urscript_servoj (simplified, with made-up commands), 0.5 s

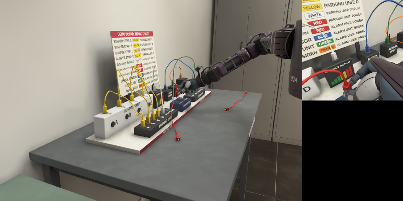R joints 89 108 -122 104 -4 -24 165, 378 -555 100, 75 20 -63, 25 -97 -2, 3, tips 13 27 104, 13 48 106, 6 38 52, -9 36 47, -18 35 43. Torso joints 671. Base. Camera 594 680 396, -6 -96 -26, -100 7 -1
servoj([1.5490, 1.8868, -2.1267, 1.8228, -0.0654, -0.4182, 2.8718])
rq_move(246)
set_thumb([0.013, 0.027, 0.104])
set_index([0.013, 0.048, 0.106])
set_middle([0.006, 0.038, 0.052])
set_ring([-0.009, 0.036, 0.047])
set_little([-0.018, 0.035, 0.043])
set_torso([0.671])
set_base([0.000, 0.000, 0.0000])

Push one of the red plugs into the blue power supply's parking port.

servoj([1.6687, 1.8963, -2.2369, 1.8139, -0.0521, -0.4164, 2.8318])
rq_move(255)
set_thumb([0.015, 0.040, 0.100])
set_index([0.015, 0.037, 0.101])
set_middle([0.006, 0.038, 0.053])
set_little([-0.018, 0.034, 0.043])
set_base([0.000, 0.000, -0.0003])
